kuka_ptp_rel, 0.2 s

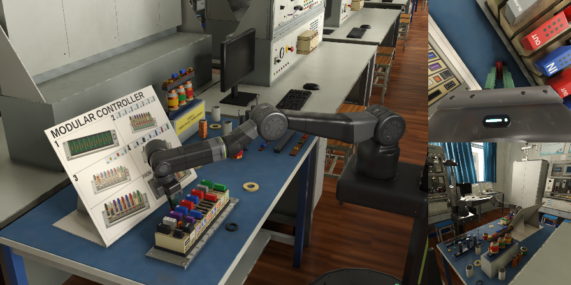R joints -43 88 9 -4 96 162, 649 440 24, -12 -21 -97, -88 48 0, 13. Torso joints 488. Base. Camera -96 1613 886, 41 -81 -41, -89 -45 -1

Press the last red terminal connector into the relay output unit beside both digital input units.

PTP_REL {A1 -0.01, A2 -1.49, A3 0.83, A4 0.00, A5 0.64, A6 -0.04}
GRIP(0.0)
